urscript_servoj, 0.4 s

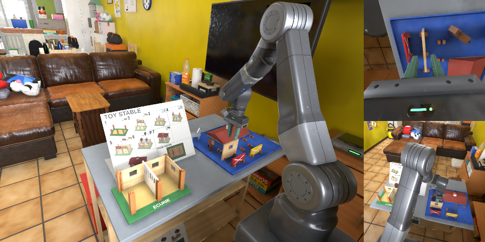R joints 17 41 91 0 47 69, 496 -205 896, 0 0 -100, 100 5 0, 28. Torso joints 465. Base. Camera -46 508 1383, 73 -53 -44, -57 -82 6
servoj([0.3045, 0.7194, 1.5969, 0.0030, 0.8243, 1.2111])
rq_move(191)
set_torso([0.465])
set_base([0.000, 0.000, 0.0000])

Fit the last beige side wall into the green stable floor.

servoj([0.3096, 0.7270, 1.5931, 0.0000, 0.8209, 1.2226])
